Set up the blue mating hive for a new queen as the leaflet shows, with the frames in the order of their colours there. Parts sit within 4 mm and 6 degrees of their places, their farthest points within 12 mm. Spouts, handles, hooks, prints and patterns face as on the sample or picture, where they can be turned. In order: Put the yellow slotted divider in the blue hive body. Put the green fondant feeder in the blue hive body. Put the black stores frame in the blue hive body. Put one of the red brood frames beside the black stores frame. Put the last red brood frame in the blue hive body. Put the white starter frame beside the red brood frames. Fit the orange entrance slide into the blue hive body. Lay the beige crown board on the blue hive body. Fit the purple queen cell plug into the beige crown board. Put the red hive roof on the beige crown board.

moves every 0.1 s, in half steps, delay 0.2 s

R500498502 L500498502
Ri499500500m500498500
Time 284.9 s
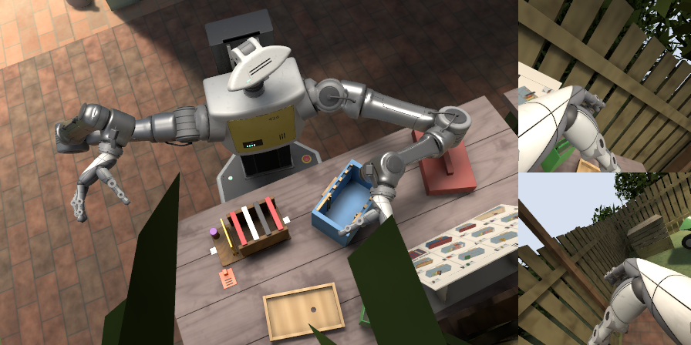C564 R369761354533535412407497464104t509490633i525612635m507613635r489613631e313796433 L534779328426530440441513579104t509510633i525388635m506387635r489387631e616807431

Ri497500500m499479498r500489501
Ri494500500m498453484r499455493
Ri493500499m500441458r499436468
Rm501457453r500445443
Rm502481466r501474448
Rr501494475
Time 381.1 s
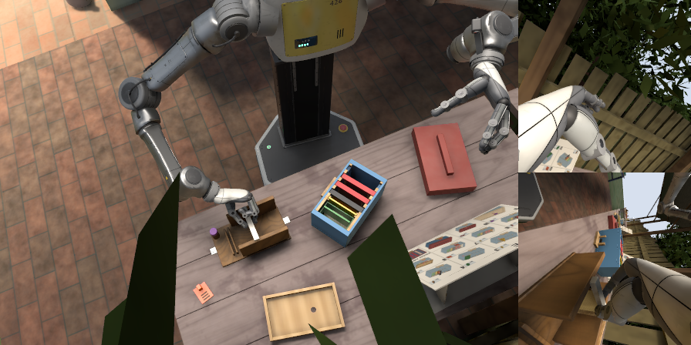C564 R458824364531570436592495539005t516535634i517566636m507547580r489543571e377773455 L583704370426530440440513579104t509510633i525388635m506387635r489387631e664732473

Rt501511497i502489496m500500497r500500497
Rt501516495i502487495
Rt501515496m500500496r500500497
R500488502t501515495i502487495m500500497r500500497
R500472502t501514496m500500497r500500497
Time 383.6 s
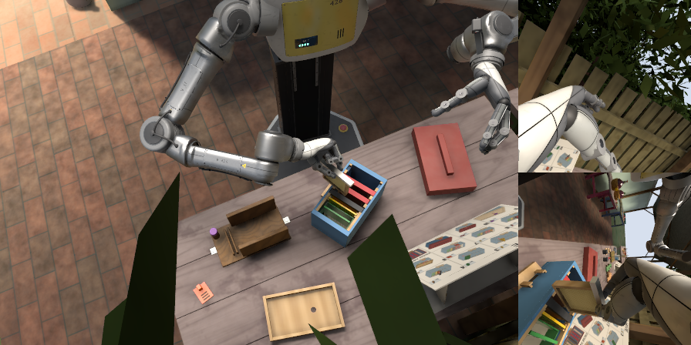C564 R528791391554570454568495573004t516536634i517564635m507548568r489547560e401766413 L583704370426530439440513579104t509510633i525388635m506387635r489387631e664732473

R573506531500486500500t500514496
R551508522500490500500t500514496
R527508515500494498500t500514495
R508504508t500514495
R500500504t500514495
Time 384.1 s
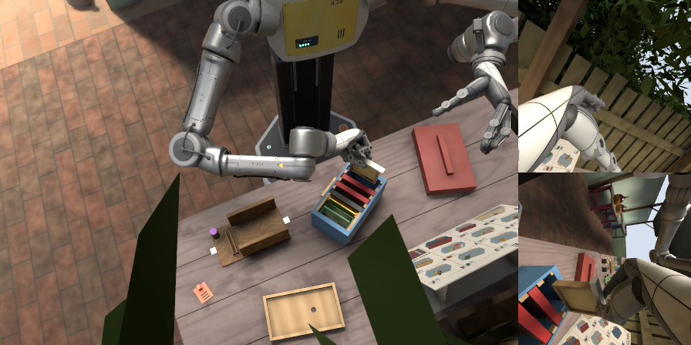C564 R548793398559571461559495581004t516536634i517564635m507548568r489547560e421772403 L583704370426530439440513579104t509510633i525388635m506387635r489387631e664732473

Rt500514496
Rt500514496
R498506502t500514496
R496518502t500514496
R496534502500500502500t500514496
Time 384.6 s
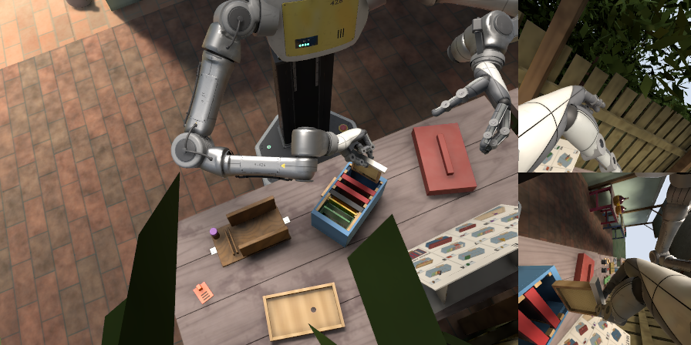C564 R548794399560570461558495581004t516536634i517564635m507548568r489547560e423773403 L583704370426530439440513579104t509510633i525388635m506387635r489387631e664732473

R496550502t500514496
R498562502t500514495
R498566504t500514495
R498560504t500514495
R498546502t500514496
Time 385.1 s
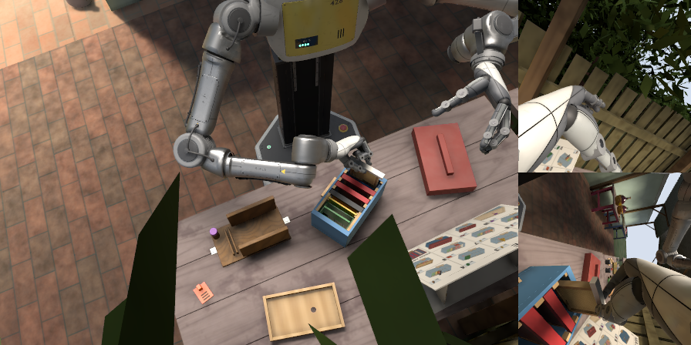C564 R548805399559571462558495581004t516536634i517564635m507548568r489547560e423778406 L583704370426530440440513579104t509510633i525388635m506387635r489387631e664732473

R498532502t499514496
R498524502t499514496
R498520502t499514496
R498518502t499514495
R498512502t499514495
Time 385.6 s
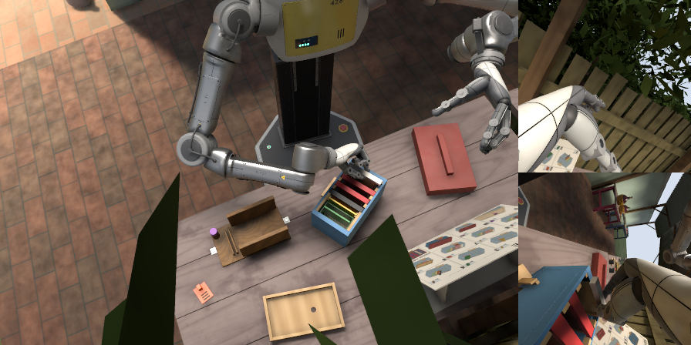C564 R548816399559571462558495581004t516536634i517564635m507548568r489547560e423784411 L583704370426530439440513579104t509510633i525388635m506387635r489387631e664732473

Rt499514495
R498500502t499514496
Rt499514496
Rt499514496
Rt499507498i501493498
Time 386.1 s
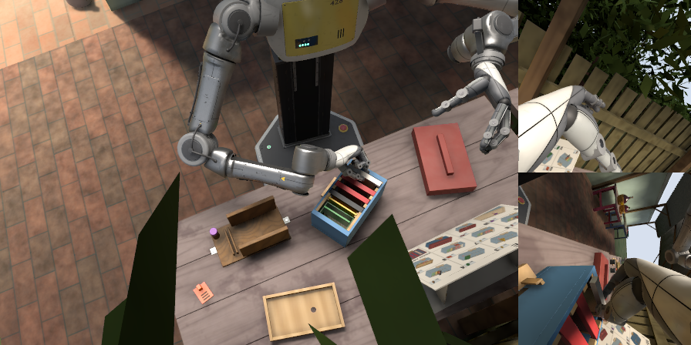C564 R548818399559571462558495581004t516536634i517564635m507548568r489547560e423785412 L583704370426530439440513579104t509510633i525388635m506387635r489387631e664732473

Rt500500499i500500501
Rt500499500i500501500
hold
Rt500499500i500500499
Ri500501500
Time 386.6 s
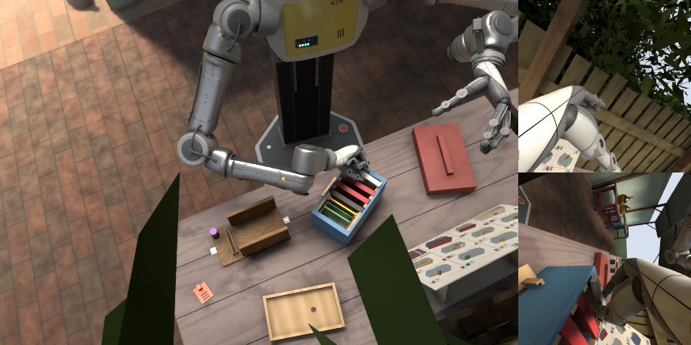C564 R548818399559571462558495581007t516534634i517565636m507548568r489547560e423785412 L583704370426530439440513579104t509510633i525388635m506387635r489387631e664732473

Rt499497500i499503500
hold
Rt500498500i500504500m500500502r500499502
Ri500502500m500499505r500498505
Rm500499504r500499506
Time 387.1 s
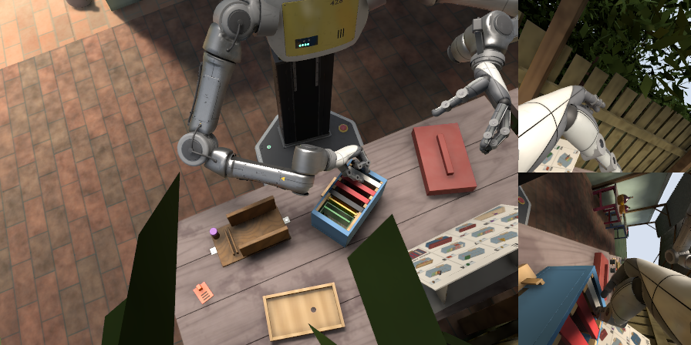C564 R548818399559571462558495581011t515531634i516568636m507548568r489547560e423785412 L583704370426530439440513579104t509510633i525388635m506387635r489387631e664732473

Rm500499508r500499506
Rm499500505r500499505
Rm499501505r500498505
Rm500500502
Rm500500502
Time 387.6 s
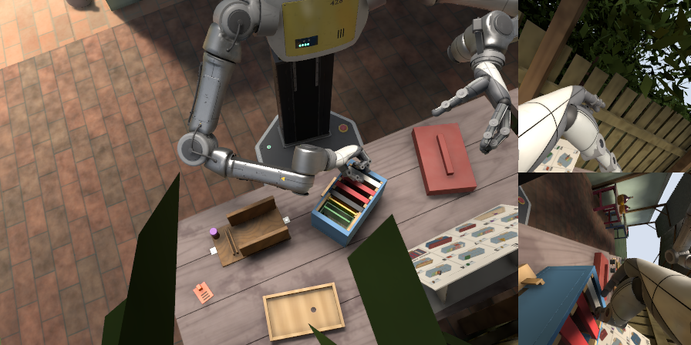C564 R548818399559571462558495581011t515531634i517570636m507547576r489544569e423785412 L583704370426530439440513579104t509510633i525388635m506387635r489387631e664732473

Rm500500502
R498490502t500499501i500501500m500500502
R498474502m500500502
R490460496496496502500
R475454487492490504500
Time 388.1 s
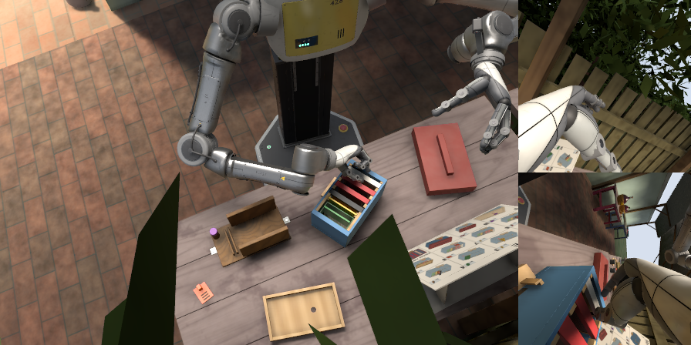C564 R548817399559571462558495581012t515531634i517570636m507547579r489543571e423785412 L583704370426530439440513579104t509510633i525388635m506387635r489387631e664732473

R457460474486482511500
R442474466483476513500
R436484463481472515500
R434490463479470517500
R434492461479470517500
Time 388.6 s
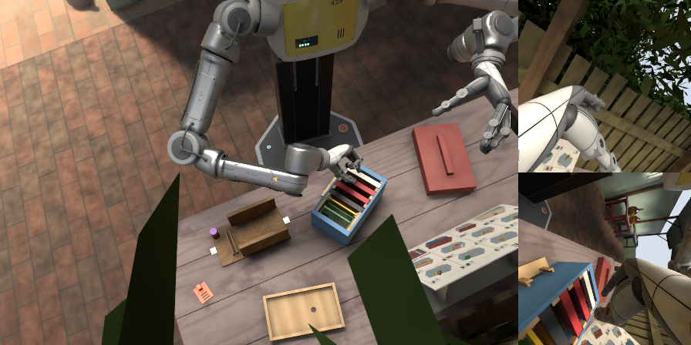C564 R539809393559571462547508588013t515530635i517571636m507547580r489543571e418776407 L583704370426530440440513579104t509510633i525388635m506387635r489387631e664732473

R434494461479472517500
R434496463479472517500
R432498463479472519500
R432498463479470519500
R434498461479470517500
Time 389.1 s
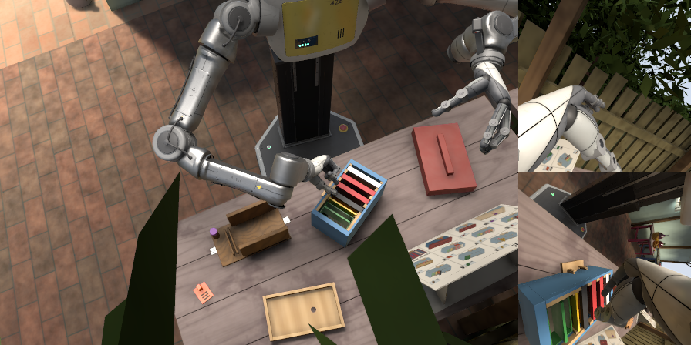C564 R522807383559572464520530593013t515530635i517571636m507547580r489543571e412765404 L583704370426530439440513579104t509510633i525388635m506387635r489387631e664732473

R434498461479472517500
R434498463481472517500
R434496463479472519500
R434498463479472519500
R436498463479472517500
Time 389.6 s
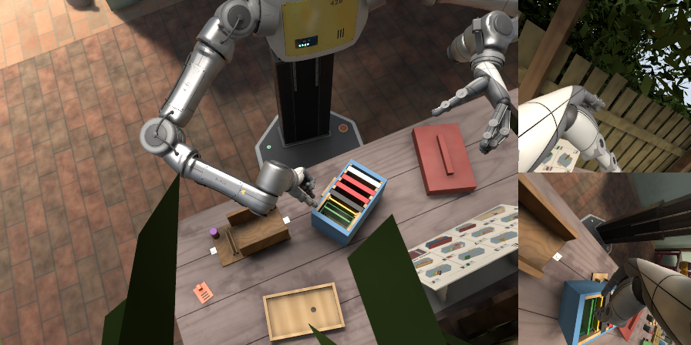C564 R505807373557575466491547588013t515530635i517571636m507547580r489543571e406755403 L583704370426530439440513579104t509510633i525388635m506387635r489387631e664732473

R434500463479472517500
R434500463479472517500
R436498463479472517500
R434496463479472517500
R434498465479472517500
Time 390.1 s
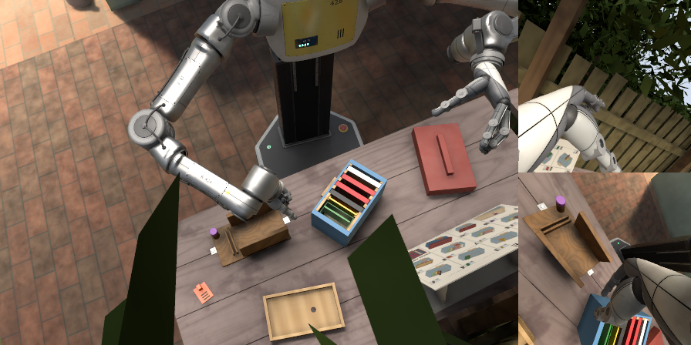C564 R488807363555576466462559571013t515530635i517571636m507547580r489543571e401746404 L583704370426530440440513579104t509510633i525388635m506387635r489387631e664732473

R434498465479472517500
R436498463479472517500
R436498463479472517500
R436498463479472517500
R434498465479472517500
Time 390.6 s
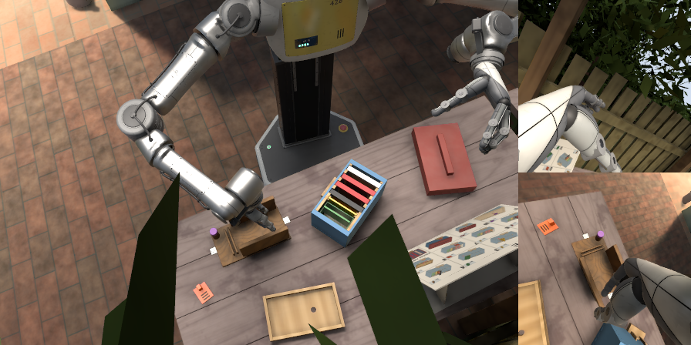C564 R472807353553578466438563547013t515530635i517571636m507547580r489543571e395739407 L583704370426530440440513579104t509510633i525388635m506387635r489387631e664732473

R436498465479472517500
R434498465479472517500
R436498463479472517500
R436500465479472517500
R436504465479472517500
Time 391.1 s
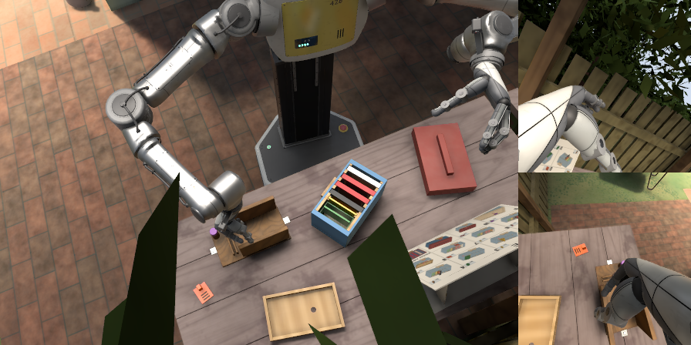C564 R455807344550579465421558517013t515530635i517571636m507547580r489543571e389733412 L583704370426530440440513579104t509510633i525388635m506387635r489387631e664732473

R434506465479472517500
R434508465477472517500
R434512465477472515500
R436516465479472515500
R436520465479472515500
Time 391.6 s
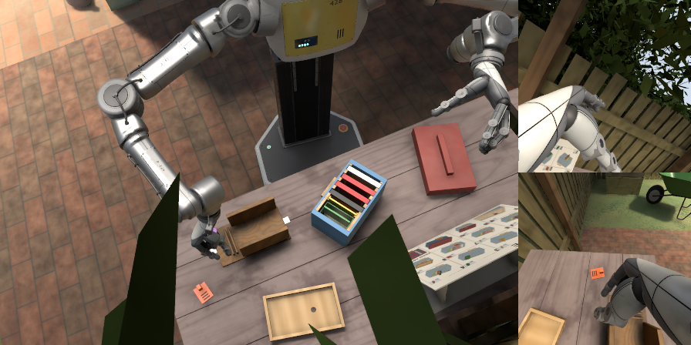C564 R438809334548579462412546485013t515530635i517571636m507547580r489543571e384730418 L583704370426530440440513579104t509510633i525388635m506387635r489387631e664732473

R436526465477472517500
R436540465477474517500
R436554465479474515500
R447568470481476513500
R461580480486482509500
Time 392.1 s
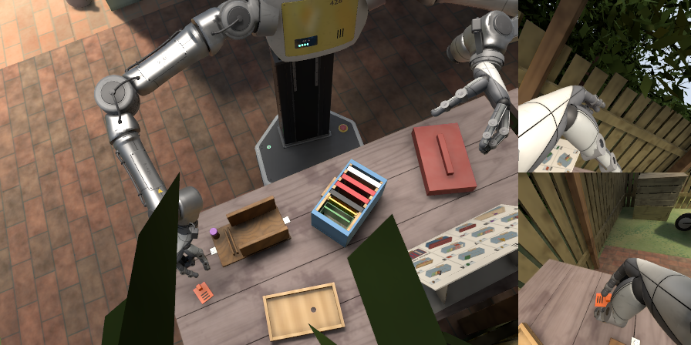C564 R421817324546579460414528456013t515530635i517571636m507547580r489543571e381731422 L583704370426530440440513579104t509510633i525388635m506387635r489387631e664732473

R477574489490490506500e519546483
R490558496
R500532500
R502514504
hold
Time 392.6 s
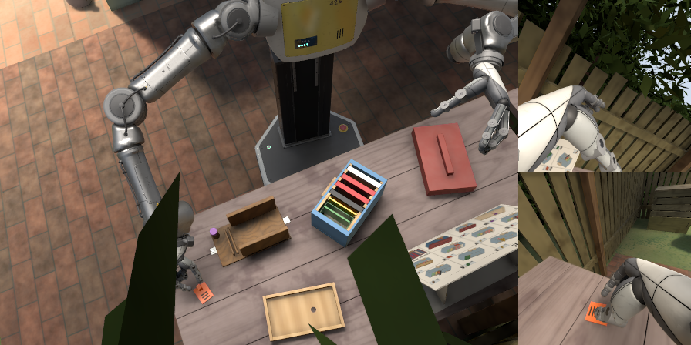C564 R413834319546579459419518444013t515530635i517571636m507547580r489543571e383741421 L582704369426530440440513579104t509510633i525388635m506387635r489387631e664732473

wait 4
R502496502
hold
hold
hold
R502510504
R502522504
